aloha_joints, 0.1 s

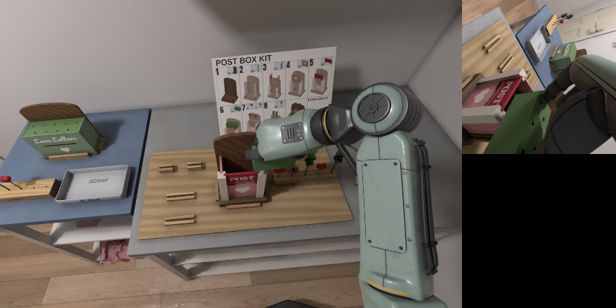R joints 18 5 115 39 -93 -93, 570 -21 1055, 48 -11 -87, 22 98 -1, 68, tips 19 -5 149, 20 109 150, 8 54 76, -13 51 68. Torso joints 815. Base. Camera 283 143 1506, 56 -12 -82, -28 -96 -5
[0.308, 0.088, 2.007, 0.680, -1.628, -1.630, 0.59, 0.019, -0.005, 0.149, 0.020, 0.109, 0.150, 0.008, 0.054, 0.076, -0.013, 0.051, 0.068, 0.815, 0.000, 0.000, 0.000]

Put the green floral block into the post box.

[0.189, 0.121, 1.966, 0.631, -1.551, -1.550, 0.46, 0.020, 0.006, 0.151, 0.020, 0.097, 0.151, 0.008, 0.054, 0.076, -0.013, 0.051, 0.068, 0.815, 0.000, 0.000, 0.000]
